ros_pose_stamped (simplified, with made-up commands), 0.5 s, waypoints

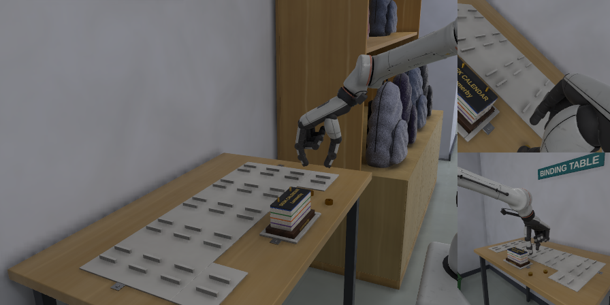R 505 -143 131, 1 1 -100, 98 19 1, 25, tips 21 34 177, 21 99 179, 9 62 105, -14 57 93, -30 56 85. Base. Camera 137 1026 542, 47 -83 -30, -88 -48 -5
pose: {position: {x: 0.5051, y: -0.1432, z: 0.1308}, orientation: {x: 0.635, y: 0.772, z: 0.006, w: 0.000}}
gripper: {position: 0.0246}
thumb: {thumb_x: 0.0212, thumb_y: 0.0344, thumb_z: 0.1767}
index: {index_x: 0.0214, index_y: 0.0989, index_z: 0.1787}
middle: {middle_x: 0.0089, middle_y: 0.0617, middle_z: 0.1050}
ring: {ring_x: -0.0141, ring_y: 0.0575, ring_z: 0.0931}
little: {little_x: -0.0304, little_y: 0.0555, little_z: 0.0846}
base: {forward: 0.0000, left: 0.0000, turn_left: 0.000}

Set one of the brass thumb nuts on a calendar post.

pose: {position: {x: 0.4654, y: -0.1484, z: 0.0489}, orientation: {x: 0.637, y: 0.771, z: 0.004, w: 0.000}}
gripper: {position: 0.0235}
thumb: {thumb_x: 0.0212, thumb_y: 0.0350, thumb_z: 0.1767}
index: {index_x: 0.0214, index_y: 0.0985, index_z: 0.1784}
middle: {middle_x: 0.0087, middle_y: 0.0619, middle_z: 0.1046}
ring: {ring_x: -0.0142, ring_y: 0.0575, ring_z: 0.0937}
little: {little_x: -0.0298, little_y: 0.0553, little_z: 0.0844}
base: {forward: 0.0000, left: 0.0001, turn_left: 0.000}
